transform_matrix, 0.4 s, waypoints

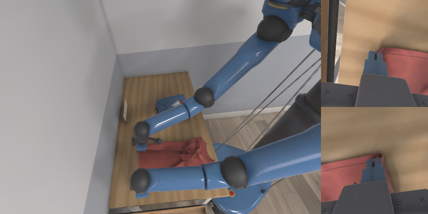R 685 -45 43, 20 -9 -97, -1 -100 9, 3. L 682 151 43, 14 -14 -98, 3 -99 14, 2. Base. Camera 563 336 815, -2 -65 -76, -99 11 -6
right matrix: 0.979 -0.010 0.202 0.685 0.009 -0.996 -0.094 -0.045 0.202 0.094 -0.975 0.043; gripper: 0.003
left matrix: 0.990 0.029 0.139 0.682 0.048 -0.990 -0.136 0.151 0.133 0.141 -0.981 0.043; gripper: 0.002
base: 0.000 0.000 0.000

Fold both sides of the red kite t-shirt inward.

right matrix: 0.977 -0.012 0.212 0.685 0.011 -0.994 -0.108 -0.042 0.212 0.108 -0.971 0.041; gripper: 0.000
left matrix: 0.990 0.029 0.141 0.682 0.048 -0.989 -0.138 0.152 0.135 0.143 -0.980 0.042
